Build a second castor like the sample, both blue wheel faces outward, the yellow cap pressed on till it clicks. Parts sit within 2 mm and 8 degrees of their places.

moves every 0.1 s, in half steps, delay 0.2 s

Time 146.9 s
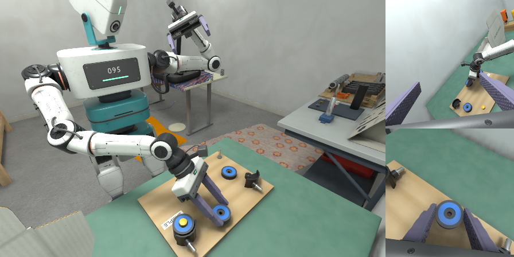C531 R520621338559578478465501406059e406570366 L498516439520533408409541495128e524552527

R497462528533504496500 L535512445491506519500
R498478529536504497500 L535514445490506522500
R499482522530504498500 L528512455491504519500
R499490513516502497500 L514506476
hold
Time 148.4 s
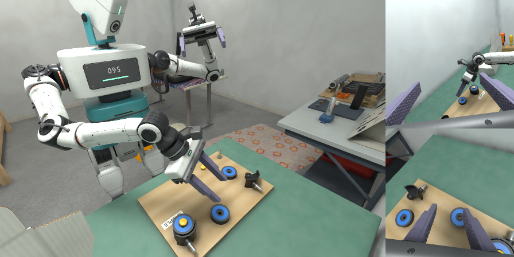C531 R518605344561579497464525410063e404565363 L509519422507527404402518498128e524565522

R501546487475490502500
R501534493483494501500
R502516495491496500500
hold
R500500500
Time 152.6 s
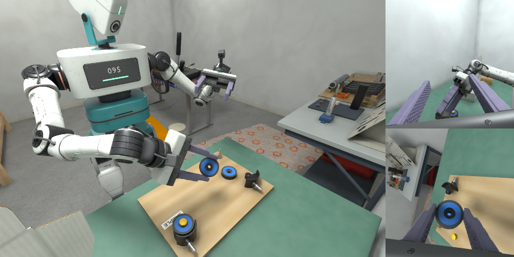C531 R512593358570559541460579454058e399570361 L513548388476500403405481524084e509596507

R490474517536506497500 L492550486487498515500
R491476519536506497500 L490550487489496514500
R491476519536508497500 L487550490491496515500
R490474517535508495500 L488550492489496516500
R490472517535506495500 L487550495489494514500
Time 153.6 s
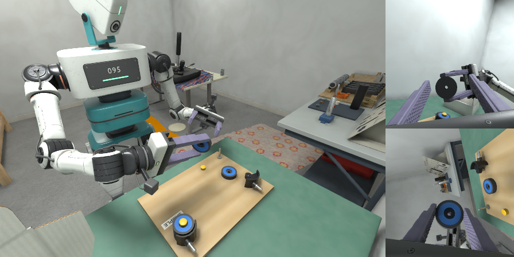C531 R506579367579519558463591520058e391585366 L507575383487474404410462523084e473616504

R497492503510502498500
hold
R501500502500500500500
L500500500
hold
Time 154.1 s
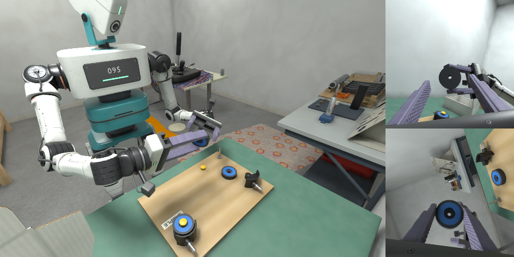C531 R505577369581511557465588532058e389590368 L506578383489471405411460523084e467618503

L499500498
L499496487
L499490472500500500497
L497486458
L495484450503502501500
L496486456e517500464
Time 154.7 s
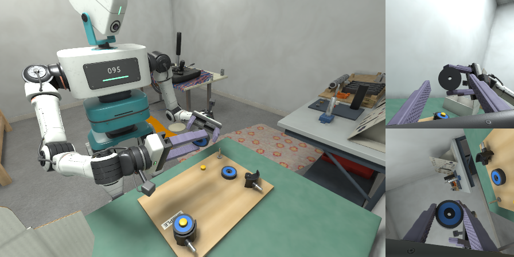C531 R505577369581511557465588532058e389590368 L506577380489471405411460523084e468618500

L497490469500500500500e507500471
L497496484500500500494
hold
L500500500
L500500500500500500469
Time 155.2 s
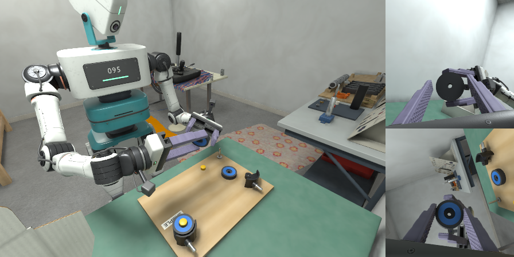C531 R505577369581511557465588532058e389590368 L505574370488472405412459524075e472617493

hold
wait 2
R500498500500500500524
hold
hold
R499500498 L500500500
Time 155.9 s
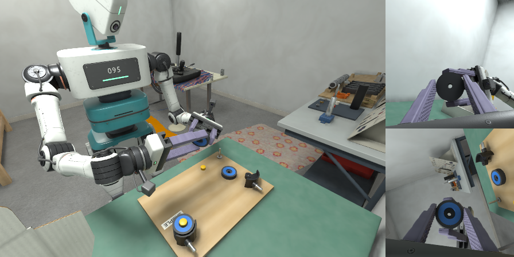C531 R505577369581511557465588532058e389590368 L505574370488472405412459524058e473617493

hold
hold
R497500499 L500500504
R482498488 L507498521502498499500
R463496477498500501500 L516498537508498499500
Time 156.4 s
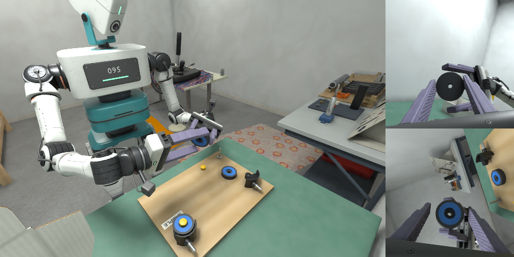C531 R505577369581511557465588532082e389590368 L505574370488472405412459523058e473617493

R448500473487500506500 L518508531519496498500
R441508476478500510500 L518522521530492498500
R449514483473502512500 L516526512534490498500
R463518495469502514500 L516528511534490498500e541480523
R470516500466500513500 L518528512534490498500e528488505
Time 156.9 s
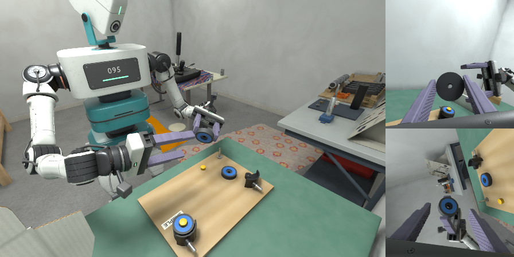C531 R493577363581522555461589522082e380589364 L509577377492489401410458512058e480614503

R469516499466500513500 L519528513536490497500e526490495
R468516497467502515500e476488486 L517528514536490497500
R469516499467502515500e479486487 L517528514536490497500
R469516499469502514500 L516530512536488497500
R468516497469500514500 L517528514536488497500
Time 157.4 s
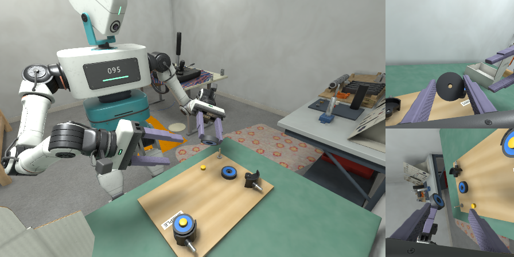C531 R484582362577548542450586495082e371586358 L514585380502522403409460489058e489610506

R468516497466500513500 L517526514536488497500
R468516497466502513500 L517528514536490497500
R468514497469502514500 L516528517534490498500
R468512497469502514500 L516526517534488498500
R467514495467502515500 L516524517535488495500
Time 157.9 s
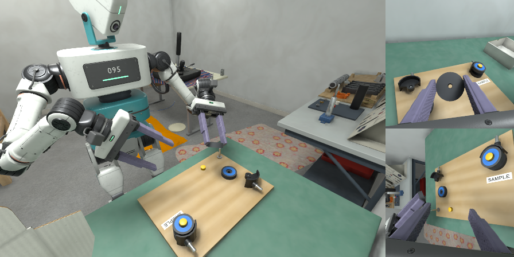C531 R474587361570569521438572468082e364580354 L519593385514556418411471465058e501604497

R467514495467500515500 L517524519535490495500
R467514495467500515500 L515524520535490495500
R468512497467502515500 L514524518535488495500e545456463
R467510495469502514500 L515532520535488495500e549450476
R467510495469502514500 L519542524531490497500e536458488
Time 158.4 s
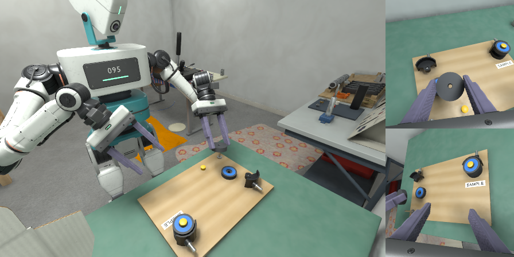C531 R466590360561579498430552451082e362576351 L523599389524576440414488450058e509598487

R467510495469502514500 L516546521519494498500e523474512
R469508494469502514500 L513544514508498499500e516484530
R474506496474500511500 L508528508e508492523
R484504498484500507500
R490504498493500503500
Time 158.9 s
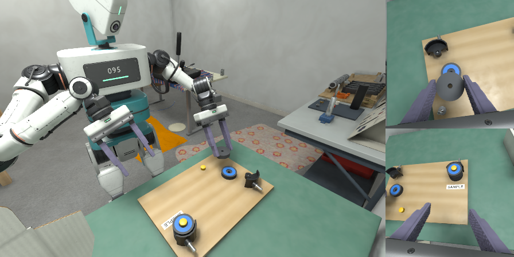C531 R457592359550582473424527441082e363572349 L527610394530586458418501443058e518589487

hold
R500500500
hold
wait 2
L498500516
L499500533
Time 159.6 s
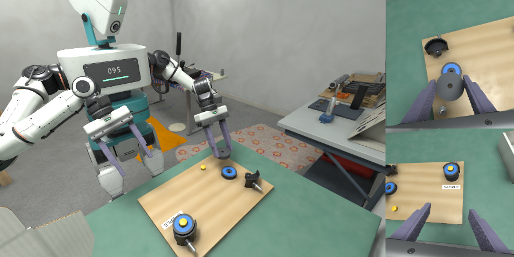C531 R456593359548582468424522439082e363571349 L527610394530586458418500443058e518589488

L499502551
L499502562501500502500
L498506554
L497512538
L500522520
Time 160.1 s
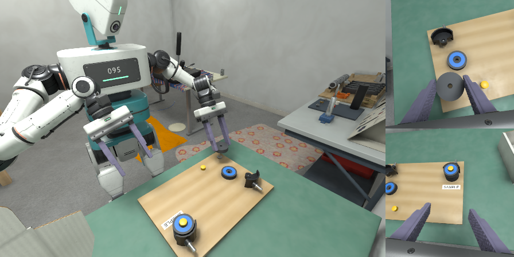C531 R456593359549582469424522439082e363571349 L527611406529586457417500444058e519587499

L501530506
L500534500
L500536500
L500538500
L500538500
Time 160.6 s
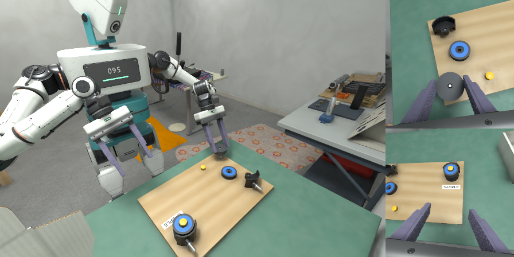C531 R456593359548582469424522439082e363571349 L527619410529586458417500444058e517587508

L500534500
L500524500
L498512501
L498506501
hold
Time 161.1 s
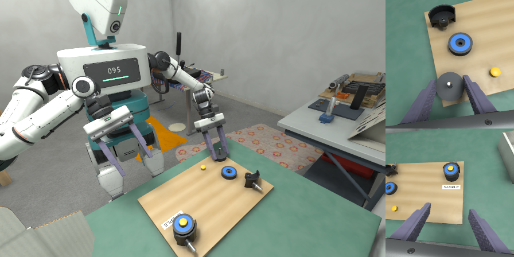C531 R456593359549582468424522439082e363571349 L527626410529586457417500444058e515589510

hold
L500500500500500500500
hold
hold
hold
L500500500500500500518
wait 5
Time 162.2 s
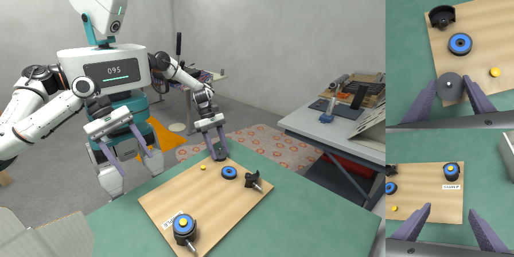C531 R456593359548582468424522439082e363571349 L527626410529586457417500444076e515589510

L503494497
L505478491
L516468473500498500505
L536472443500494500500
L554478419500492500510
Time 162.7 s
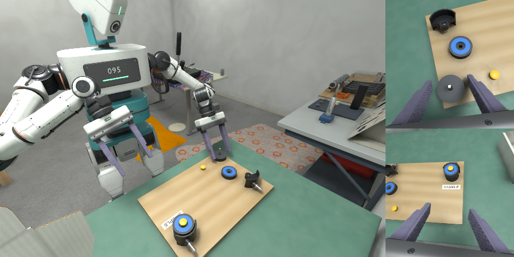C531 R456593359548582468424522439082e363571349 L528623408529586457418500443076e515589509

L559480410500492500500
L559480410500494500513
L559480410497494499500
L554480419497492499500
L542484437
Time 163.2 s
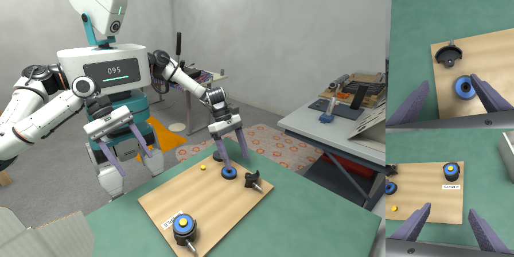C531 R456593359548582468424522439082e363571349 L542617386531586460421500438090e518589485

L529490457499496498500
L513496481
L505500496497500499503
hold
hold
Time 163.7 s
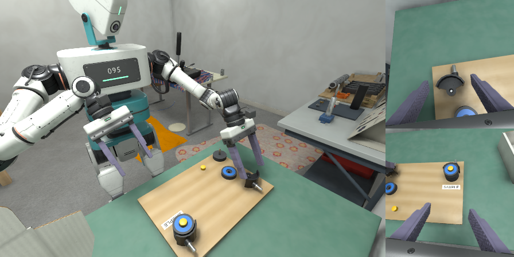C531 R456593359548582468424522439082e363571349 L550614373533586461424500435090e518584469

hold
hold
hold
L501518497502498499492
L505534496502498499491
L505540496500498500500
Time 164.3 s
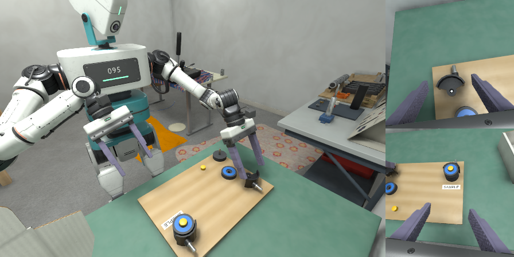C531 R456593359548582468424522439082e363571349 L551614373534585460424500435093e518584470

L502536499
L499522498
hold
hold
L500500500500500500469
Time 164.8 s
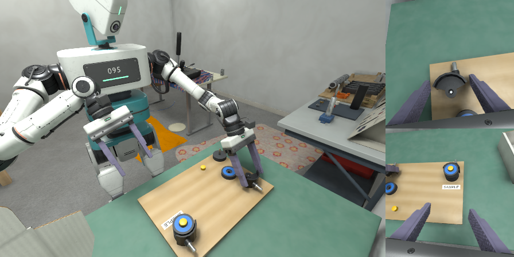C531 R456593359548582468424522439082e363571349 L551623373534585461425500434084e516587470

hold
hold
hold
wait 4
L499478503
L496454506
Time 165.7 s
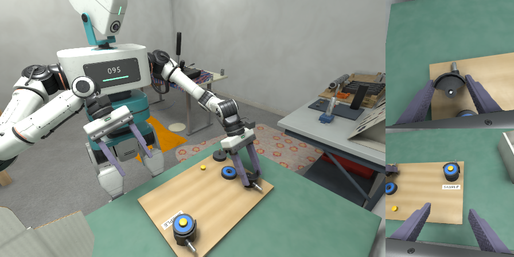C531 R456593359548582468424522439082e363571349 L551623373534585461425500434068e516587470

L483442530499498498500e506496515
L468446556498496496500
L459464575496496495500e516502570
L452484585497496497500e519496588
L448494591497496499500e512496587
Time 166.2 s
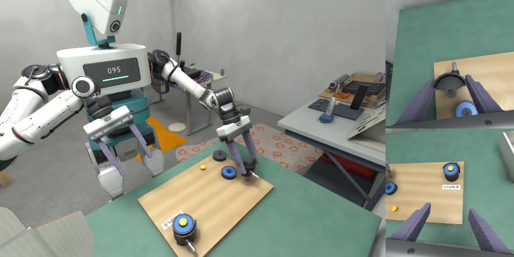C531 R456593359549582469424522439082e363571349 L547612379536584460426500433068e518586474

L449496586499496498500
L461496570499496498500
L472498550499496498500
L485500526
hold
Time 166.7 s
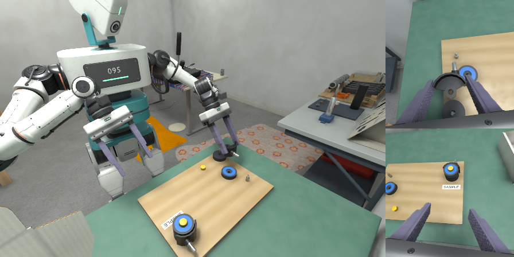C531 R456593359549582469424522439082e363571349 L535609401540582459428501431068e520585496

hold
hold
L490504507
L480508515
L481516517
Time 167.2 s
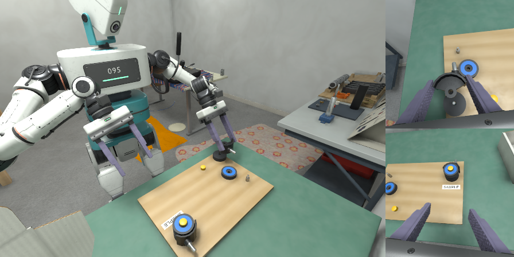C531 R456593359548582468424522439082e363571349 L533609404541582459429501430068e520585499

L486524513
L493526505
L498526501
L500532500
L500538500
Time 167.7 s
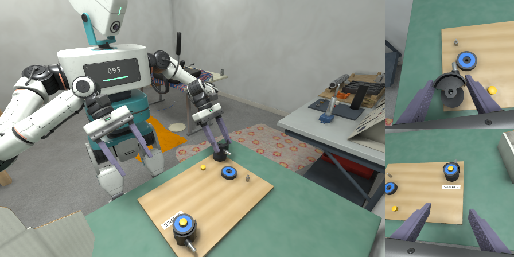C531 R456593359549582469424522439082e363571349 L529614407541582459429501430068e519586503

L500536500
L500530500
L500516500
L498506501
hold
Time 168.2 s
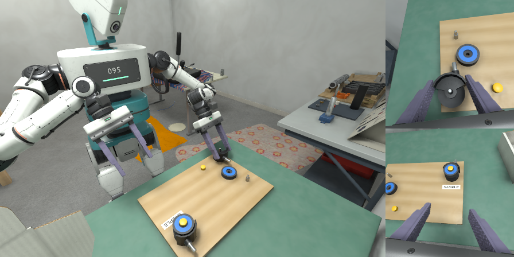C531 R456593359548582469424522439082e363571349 L529623407541582459429501430068e517588506

hold
L500500500500500500500
hold
hold
hold
L500500500500500500516
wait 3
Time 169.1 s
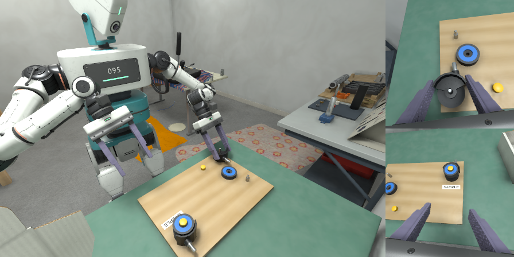C531 R456593359548582468424522439082e363571349 L529623407541581459429500430070e516588506

L500494500
L495480504
L493462503501502502500
L491442495503504501500
L495444474503508501500
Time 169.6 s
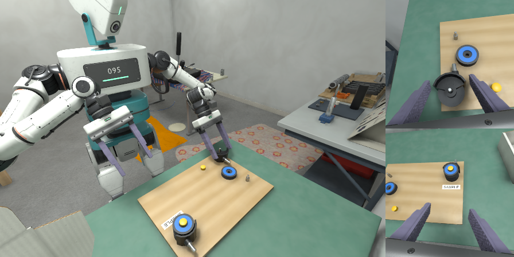C531 R456593359548582468424522439082e363571349 L528620408541581459429500430084e517588506

L505480443503512503500
L516516423504516505500
L519530419502516504500
L517532429502514504500
L511526447501512502500
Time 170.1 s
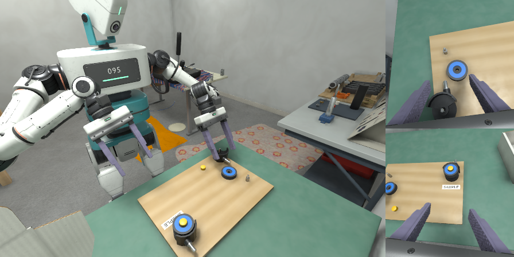C531 R456593359548582468424522439082e363571349 L530614395534584457422500438084e519587493

L509518465500508500500
L504508485
hold
hold
hold
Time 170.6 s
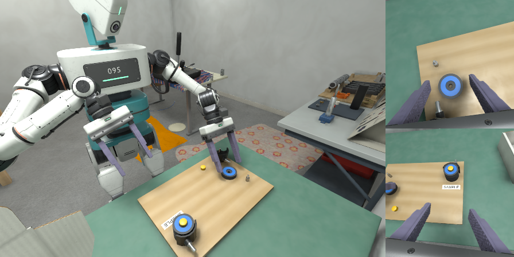C531 R456593359548582468424522439082e363571349 L532619385530585456417500444084e518588484

L505516498500500500492
L507528495500500500491
L504532494
L501528497
L500518500
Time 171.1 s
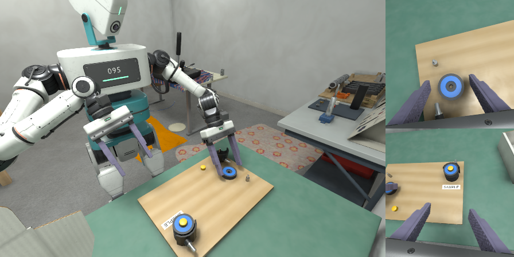C531 R456593359548582468424522439082e363571349 L533623384530585456417500444078e518589485

hold
L500500500
L500500500500500500469
hold
hold
